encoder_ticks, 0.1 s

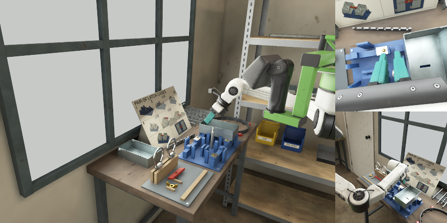R joints 67 79 -80 94 -105 69 9, 906 -125 158, 51 15 -85, 28 -96 0, 16. Torso joints 372. Base. Camera 186 841 630, 69 -64 -34, -67 -74 2
2806,2947,1138,3114,848,2830,2155,16,372,0,0,2048

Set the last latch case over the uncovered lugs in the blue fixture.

2731,2970,1143,3108,829,2843,2234,16,372,0,0,2048
